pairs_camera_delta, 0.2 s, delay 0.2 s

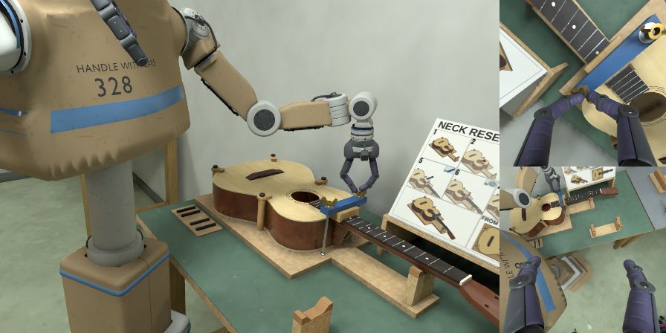R -153 -162 488, 44 69 57, 34 46 -82, 126, tips 0 -74 146, 0 74 147. L 313 61 1063, 7 94 35, -99 1 15, 5, tips 0 16 146, 0 -6 142. Base. Camera 612, 4 -94 -35

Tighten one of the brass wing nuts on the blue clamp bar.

R: position x=+2 y=+0 z=+1 rotation rx=-0.1 ry=+0.0 rz=+0.1 | L: position x=+2 y=+1 z=+0 rotation rx=+2.7 ry=+47.1 rz=+17.4 grip=+23 thumb thumb_x=+0 thumb_y=+3 thumb_z=+1 index index_x=+0 index_y=-20 index_z=+7 | base forward=+0 left=+0 turn_left=+0.0
